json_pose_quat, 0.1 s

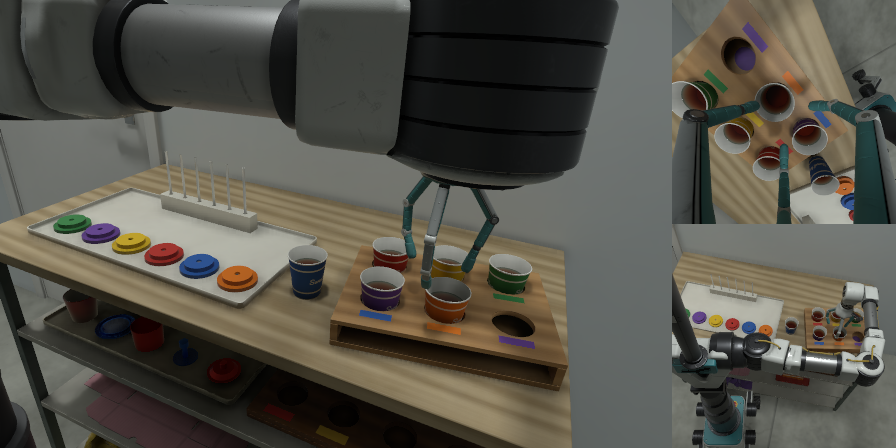R 321 -595 130, 0 0 -100, -31 95 0, 85, tips 0 -49 199, 42 25 199, -42 25 199. Base. Camera -289 -568 478, 88 19 -43, 23 -97 5
{"arm": {"position": [0.321, -0.595, 0.130], "rotation": [0.002, -0.159, 0.987, 0.000], "gripper": 0.085, "thumb": [0.000, -0.049, 0.199], "index": [0.042, 0.025, 0.199], "middle": [-0.042, 0.025, 0.199]}, "base": [0.000, 0.000, 0.000]}

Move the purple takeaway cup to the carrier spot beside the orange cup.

{"arm": {"position": [0.321, -0.539, 0.137], "rotation": [0.000, -0.159, 0.987, 0.001], "index": [0.042, 0.024, 0.199], "middle": [-0.043, 0.025, 0.199]}}
